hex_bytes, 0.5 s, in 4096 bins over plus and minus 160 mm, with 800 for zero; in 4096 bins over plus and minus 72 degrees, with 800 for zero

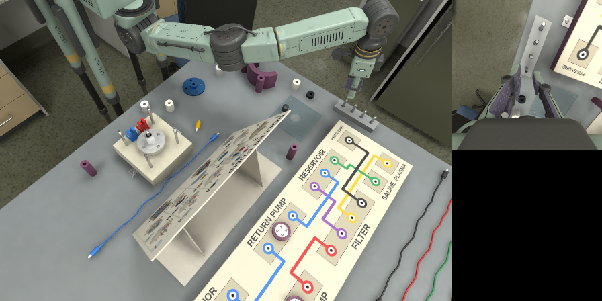R 412 681 586, 15 99 -5, -35 0 -94, 23. Base. Camera 783, 2 88 47, 100 -3 0

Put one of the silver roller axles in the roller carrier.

7F97F790B800800800CFD800800800
